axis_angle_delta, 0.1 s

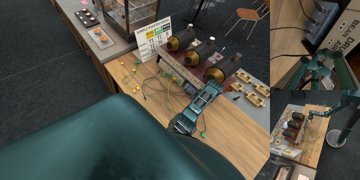R 650 129 152, 67 7 -74, 74 8 67, 20, tips 0 29 104, 11 7 148, -11 6 149. Base. Head 61 60. Camera 62 58 852, 24 43 -87, 87 -49 0

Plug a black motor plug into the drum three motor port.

position: 0.2 0.0 0.0; gripper: 0.6; thumb: 0.0 0.0 0.0; index: -1.5 -0.9 -1.1; middle: 1.5 -0.9 -1.1
